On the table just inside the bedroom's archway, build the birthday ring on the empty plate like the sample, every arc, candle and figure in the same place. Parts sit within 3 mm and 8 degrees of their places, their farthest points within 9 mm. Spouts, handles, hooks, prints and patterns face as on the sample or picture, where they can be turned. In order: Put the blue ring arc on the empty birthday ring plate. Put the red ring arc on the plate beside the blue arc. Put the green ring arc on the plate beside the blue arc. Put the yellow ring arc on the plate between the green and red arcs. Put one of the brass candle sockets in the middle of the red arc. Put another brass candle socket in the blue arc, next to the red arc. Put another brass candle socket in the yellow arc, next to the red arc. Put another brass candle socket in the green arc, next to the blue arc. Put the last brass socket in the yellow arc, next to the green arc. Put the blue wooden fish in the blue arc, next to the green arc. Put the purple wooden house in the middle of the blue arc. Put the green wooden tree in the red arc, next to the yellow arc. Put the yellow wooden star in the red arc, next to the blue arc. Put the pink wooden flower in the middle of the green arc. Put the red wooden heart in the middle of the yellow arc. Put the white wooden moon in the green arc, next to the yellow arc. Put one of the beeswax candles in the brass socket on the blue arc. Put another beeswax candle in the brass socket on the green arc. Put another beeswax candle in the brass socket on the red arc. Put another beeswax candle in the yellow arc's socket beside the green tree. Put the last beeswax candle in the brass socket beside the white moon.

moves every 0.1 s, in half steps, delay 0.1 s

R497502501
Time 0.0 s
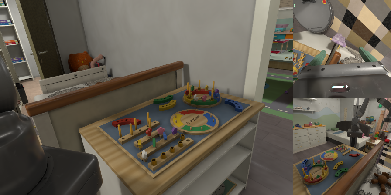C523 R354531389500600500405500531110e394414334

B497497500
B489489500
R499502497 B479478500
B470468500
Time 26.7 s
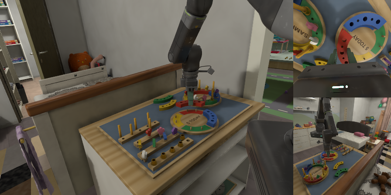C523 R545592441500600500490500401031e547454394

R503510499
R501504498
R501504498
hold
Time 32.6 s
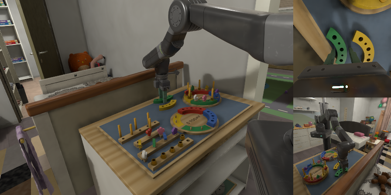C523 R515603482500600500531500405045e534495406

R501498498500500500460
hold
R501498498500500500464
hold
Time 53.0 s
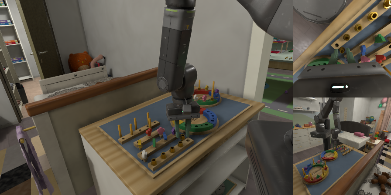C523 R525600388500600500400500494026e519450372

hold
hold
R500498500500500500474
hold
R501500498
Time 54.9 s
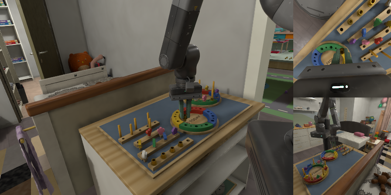C523 R532586405499600500400499494014e535440376

R539508593
R539508593
R536508589
R531506579
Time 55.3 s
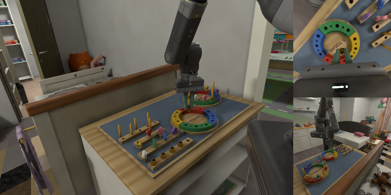C523 R540588426500600500400500494014e543446387

R527506567
R522506554
R517506539
R510506519
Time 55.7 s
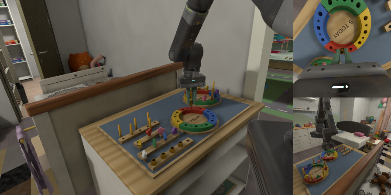C523 R546589440500600500400500494014e548451393

R502506505
R499504497
R499504497
R501506498
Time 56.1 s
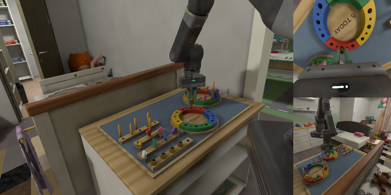C523 R546591442500600500400500494014e548453394

R501504498
R501502498
hold
hold
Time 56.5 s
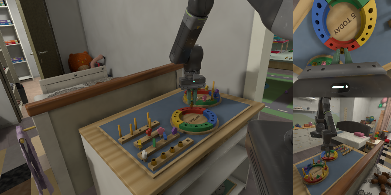C523 R546592442500600500400500494014e547454394

hold
R503500499
R503502499
R503504499
R501508498
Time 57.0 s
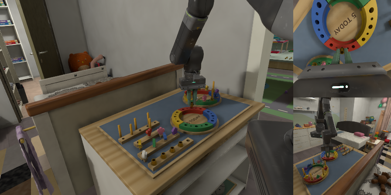C523 R546593442500600500400500494014e547454394

R500510500
R500508500
R501508498
R501510496
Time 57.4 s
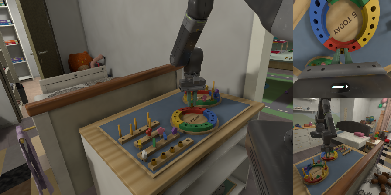C523 R546595442500600500400500494014e547456396

R501512498
R501514498
R501514496
hold
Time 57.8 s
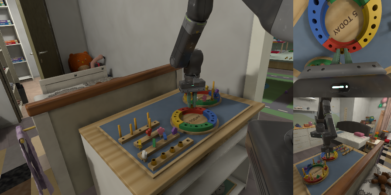C523 R546597442500600500400500494013e547457396

hold
hold
R501502496
R501498496500500500513
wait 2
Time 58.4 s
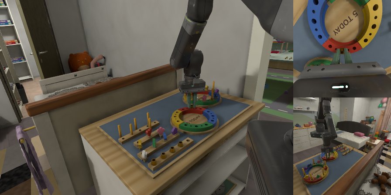C523 R546597442500600501400500494013e547457396

hold
R501496498
hold
R501494498
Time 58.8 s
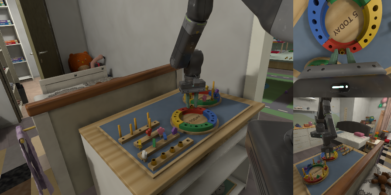C523 R546597442500600500400500494026e547457396

R500476496
R495460485
R485460457
R476470430
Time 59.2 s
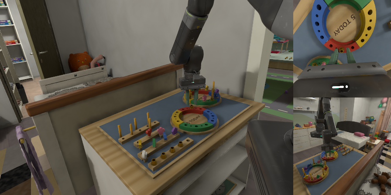C523 R545590437500600500400500494026e546451392

R468482412
R465492403
R464498400
R464498400
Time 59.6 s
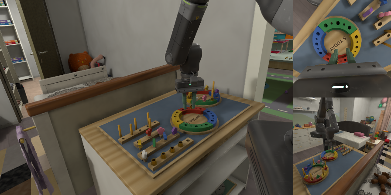C523 R538588420500600501400500494026e541445384

R464498400
R464498400
R463500402
R465500403
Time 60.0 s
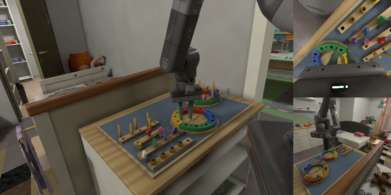C523 R529588396500600501400501494026e528440371

R468504412497500501500
R474510425
R483518446
R490522466
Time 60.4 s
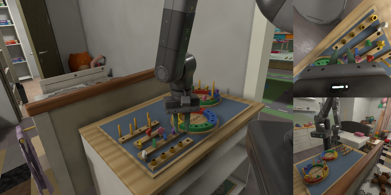C523 R523590379500600500400500494026e518441362

R495518485
R500510496
R500506500
R500506500
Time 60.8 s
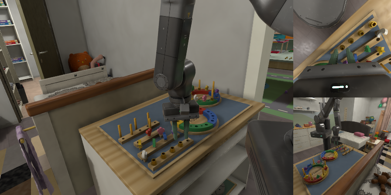C523 R522593377500600500400500494026e515444362

R502506501
R503504499
R501502498
hold
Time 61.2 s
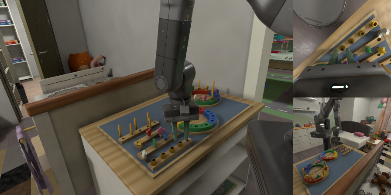C523 R522595377500600500400500494026e515445362

hold
R502500501
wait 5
R502514501
R502526501
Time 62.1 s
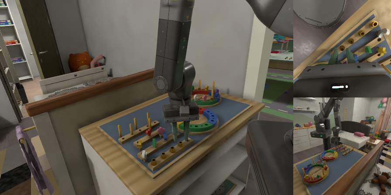C523 R522596377500600500400500494026e514446363

R500526500
R500518500
R501510498
hold
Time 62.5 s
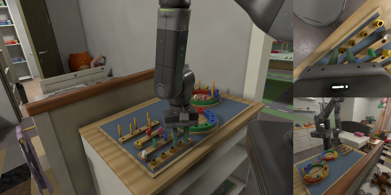C523 R522600378500600500400500494026e511451365

hold
R502498501500498500474
hold
hold
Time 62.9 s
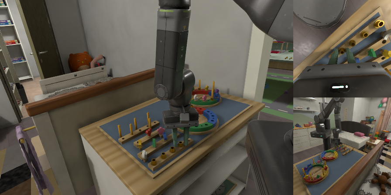C523 R522600378500600500400500493015e512450365

R501500498
hold
hold
hold
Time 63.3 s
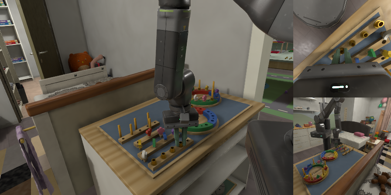C523 R522600377500600500400500493013e511451365

R502482501
R502464501
R508452507
R518448520
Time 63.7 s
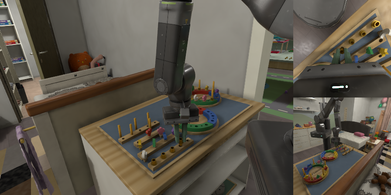C523 R522594378500600500400500493013e516444363

R535460542
R549478562
R558492572
R561498575
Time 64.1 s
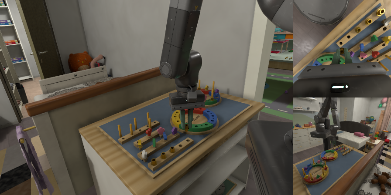C523 R530588388500600499400500493013e525439367

R561500575
R559502573
R559502573
R559500573
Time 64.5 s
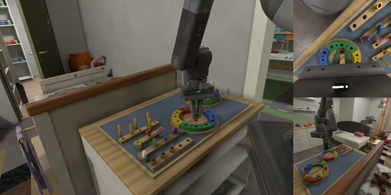C523 R545589407500600499400500493013e541441381

R558500572
R556500571
R550500563
R544502552
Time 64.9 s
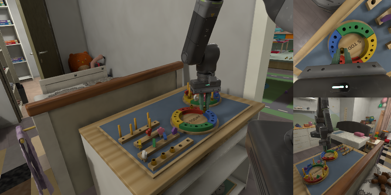C523 R557589423500600499400500493013e552444389

R533504541
R525504529
R514504514
R505504504
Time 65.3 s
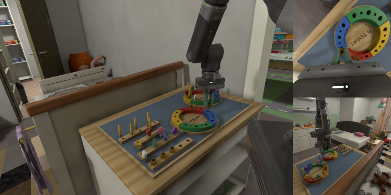C523 R563590430500600499400500493013e557447393

R499504497
R499506497
R501506498
R501504498
